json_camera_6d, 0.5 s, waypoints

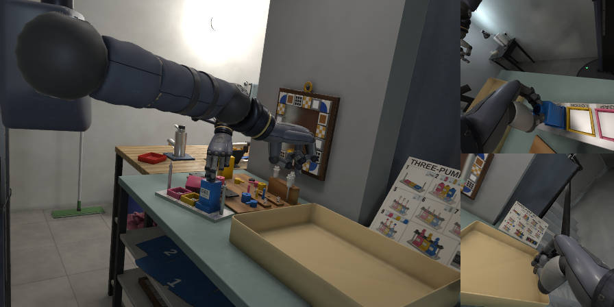R 142 38 777, 28 88 37, 89 -39 25, 0, tips 21 44 80, 18 47 124, 6 44 75, -10 40 66, -22 39 60. L -58 70 1172, -11 97 21, 11 -19 97, 15, tips 14 -33 124, 23 -63 125, 6 -64 125, -10 -43 56, -22 -42 51. Base. Camera 456, 12 -97 -22
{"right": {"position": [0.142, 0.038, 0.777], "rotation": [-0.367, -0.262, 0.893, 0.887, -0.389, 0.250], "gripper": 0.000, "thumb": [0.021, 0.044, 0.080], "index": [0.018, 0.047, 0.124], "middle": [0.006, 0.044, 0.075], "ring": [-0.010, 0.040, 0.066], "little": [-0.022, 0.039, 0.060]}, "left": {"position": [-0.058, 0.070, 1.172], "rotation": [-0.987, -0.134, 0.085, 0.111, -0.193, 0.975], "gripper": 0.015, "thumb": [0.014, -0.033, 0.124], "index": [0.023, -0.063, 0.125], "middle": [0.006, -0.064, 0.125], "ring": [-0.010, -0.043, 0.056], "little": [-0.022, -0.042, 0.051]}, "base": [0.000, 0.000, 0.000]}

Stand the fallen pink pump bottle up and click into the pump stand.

{"right": {"position": [0.144, 0.039, 0.778], "rotation": [-0.367, -0.262, 0.893, 0.887, -0.387, 0.251], "gripper": 0.000, "thumb": [0.021, 0.044, 0.080], "index": [0.018, 0.048, 0.125], "middle": [0.006, 0.044, 0.075], "ring": [-0.010, 0.040, 0.066], "little": [-0.023, 0.038, 0.060]}, "left": {"position": [-0.058, 0.065, 1.171], "rotation": [-0.986, -0.142, 0.086, 0.111, -0.184, 0.977], "gripper": 0.001, "thumb": [0.018, -0.066, 0.108], "index": [0.021, -0.046, 0.119], "middle": [0.005, -0.047, 0.117], "ring": [-0.010, -0.043, 0.056], "little": [-0.022, -0.042, 0.051]}, "base": [0.000, 0.000, 0.000]}
